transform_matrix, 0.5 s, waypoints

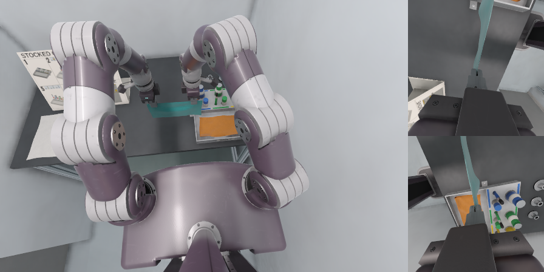R 474 -6 186, -1 1 -100, 100 0 -1, 2. L 477 174 186, -1 0 -100, -100 1 1, 2. Base. Head -6 66. Camera 3 -5 854, 40 -4 -91, -10 -100 0
right matrix: -0.003 1.000 -0.012 0.474 1.000 0.003 0.006 -0.006 0.006 -0.012 -1.000 0.186; gripper: 0.002
left matrix: -0.006 -1.000 -0.008 0.477 -1.000 0.006 -0.002 0.174 0.002 0.008 -1.000 0.186; gripper: 0.002
base: 0.000 0.000 0.000
head: -0.099 1.151

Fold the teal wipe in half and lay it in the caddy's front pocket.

right matrix: -0.002 1.000 -0.012 0.479 1.000 0.002 -0.001 -0.092 -0.001 -0.012 -1.000 0.188; gripper: 0.000
left matrix: -0.005 -1.000 -0.008 0.480 -1.000 0.006 -0.006 0.087 0.006 0.008 -1.000 0.188; gripper: 0.000
